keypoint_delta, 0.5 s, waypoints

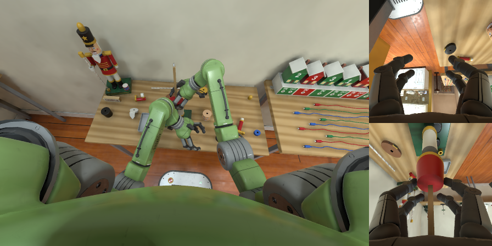R -53 575 403, -62 79 4, -7 0 -100, 48, tips 18 -32 147, 18 32 147, -18 21 145, -18 -22 145. L 64 636 214, 59 79 -20, 32 0 95, 72, tips 19 44 146, 18 -44 147, -18 -43 147, -18 44 147. Base. Camera 797, 0 90 43, 100 0 0

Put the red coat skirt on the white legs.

R499505499499499486501500517t500511498i499486497m500497499r500503499 L500500500501500504499500496t500500500i500499500m500500500r500500500 B500500500
